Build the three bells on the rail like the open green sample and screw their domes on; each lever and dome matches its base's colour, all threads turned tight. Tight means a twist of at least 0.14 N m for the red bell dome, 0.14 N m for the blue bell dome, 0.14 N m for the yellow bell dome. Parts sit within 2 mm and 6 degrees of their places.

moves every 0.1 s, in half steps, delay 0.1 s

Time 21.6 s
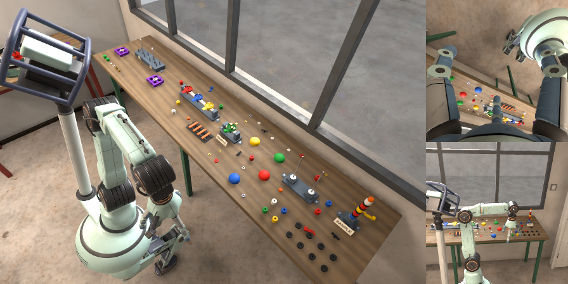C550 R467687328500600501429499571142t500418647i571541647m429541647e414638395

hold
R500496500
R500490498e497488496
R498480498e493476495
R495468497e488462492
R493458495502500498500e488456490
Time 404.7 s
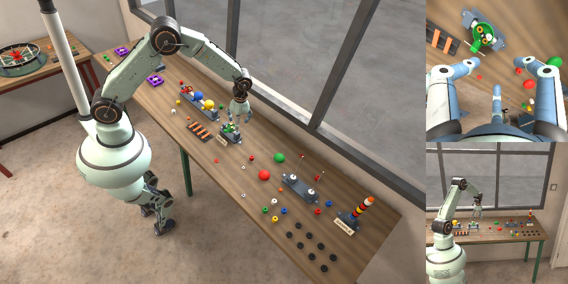C550 R533718458500600500581500442068t500458646i536521647m464521646e461604454

R567500393498412498500
R567500391498412498500
R565498392498414498500
R565500394498414498500
R562504398498418498500
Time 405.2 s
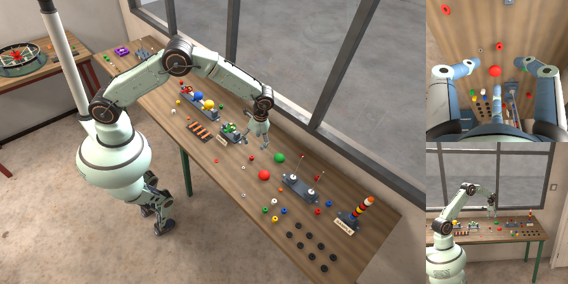C550 R553717426500600500596500527068t500458646i536521647m464521646e474619437

R556512410498424500500
R544532431498436500500
R528554456500448498500
R514576479500460498500
R505584493498470498500
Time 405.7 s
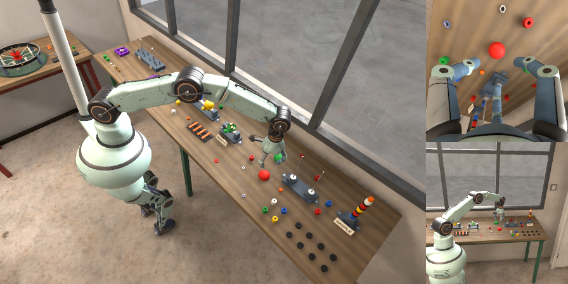C550 R563726410500600500570500571068t500458646i536521647m464521646e482635428

R502572500498482498500
R502546502
R500524502
hold
hold
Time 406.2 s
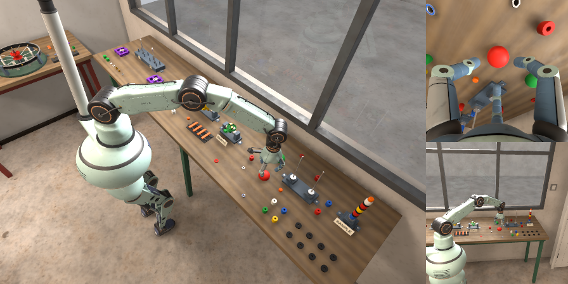C550 R563740410500600499562500579068t500458646i536521647m464521646e485643428

hold
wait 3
R498510500
R498524500
R498542502
R500550502502500500500
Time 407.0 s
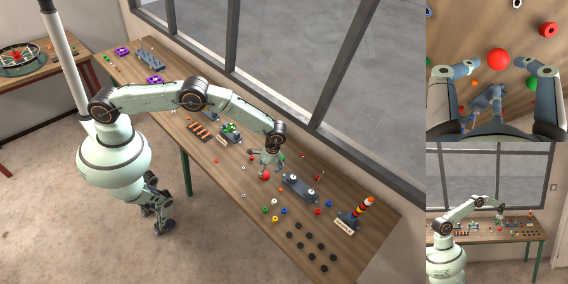C550 R563745410500600499562500579068t500458646i536521647m464521646e485646428

R498546502
R500534500
R500524500
R500516500
R500510500
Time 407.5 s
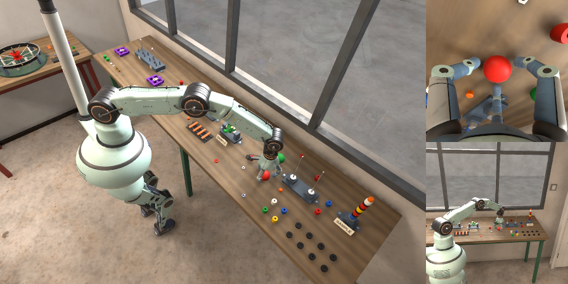C550 R563753410500600500562500579068t500458646i536521647m464521646e487652427

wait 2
Rt500504500i496498500m504498500
hold
Rt500504500m504498500
Rt500504500i496498500m504498500
Rt500504500i496498500m504498500
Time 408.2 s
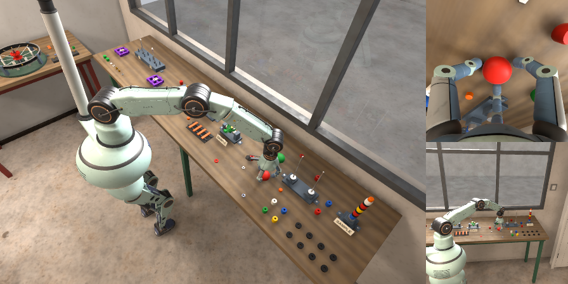C550 R563754410500600500562499579061t500462646i534520647m467519647e487652427

Rt500504500i496498500m504498500
Rt500504500i496498500m504498500
Rt500504500i496498500m504498500
Rt500499500i496498500m500499500
Rt500502500i496498499m503498499
Rt500506498i492495497m508495497
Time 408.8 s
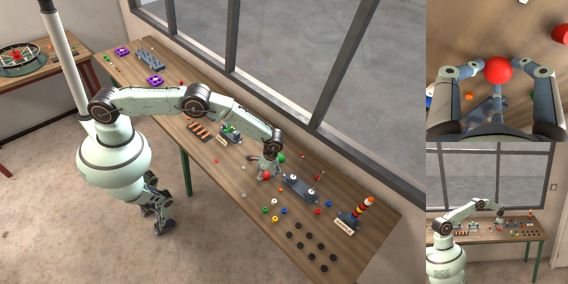C550 R563754410500600500562499579053t500466647i531518647m471517647e487652427

Rt500511497i488493496m513493495
R500500500i488493496m513493496
R500494500
R500486500
R500476500
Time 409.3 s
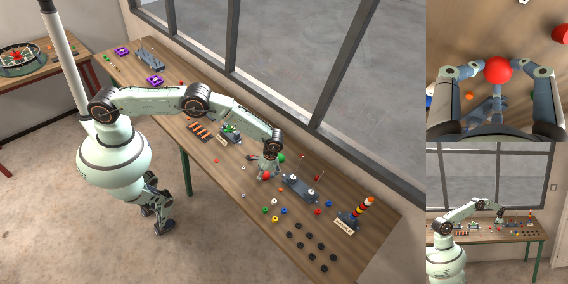C550 R563753410500600500562500579050t500467646i530517646m472516646e486651427

R500468500
R500468500
R500476500
R500486500
hold
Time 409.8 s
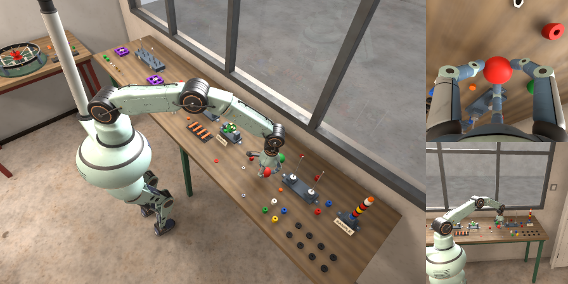C550 R563746410500600500562500579050t500467646i530517646m472516646e485646427

R500500500
hold
R500498500
R500484500500498500500
R500464500
R500434500500492500500
